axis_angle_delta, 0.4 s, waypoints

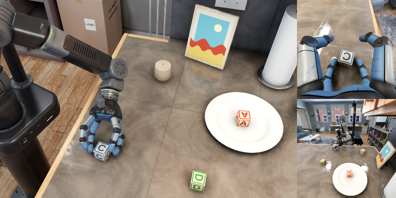R 484 18 50, 37 -82 -43, -77 -1 -64, 90, tips 0 -53 147, 53 0 147, 0 53 147, -53 0 147. Camera 868 -344 824, -35 58 -74, 86 52 0

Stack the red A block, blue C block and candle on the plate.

position: 0.0 0.0 0.0; rotation: 0.73 0.40 0.56 0.1; gripper: 6.4; thumb: 0.0 1.4 0.0; index: -1.4 0.0 0.0; middle: 0.0 -1.4 0.0; ring: 1.4 0.0 0.0
